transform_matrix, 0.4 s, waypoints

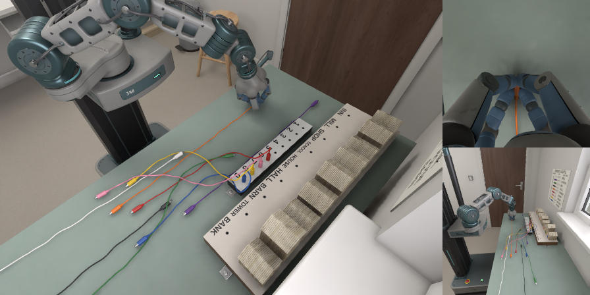R 447 300 764, 3 34 -94, 65 -72 -24, 9, tips 0 -10 159, 11 0 160, 0 19 158, -17 0 158. Camera 841 -270 1404, -43 41 -80, 74 68 -5
matrix: 0.760 0.649 0.025 0.447 0.604 -0.720 0.341 0.300 0.240 -0.244 -0.940 0.764; gripper: 0.009; thumb: 0.000 -0.010 0.159; index: 0.011 0.000 0.160; middle: 0.000 0.019 0.158; ring: -0.017 0.000 0.158

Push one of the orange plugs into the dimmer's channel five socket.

gripper: 0.000; thumb: 0.000 -0.001 0.154; index: 0.000 0.000 0.153; middle: 0.000 0.008 0.154; ring: -0.005 0.000 0.153
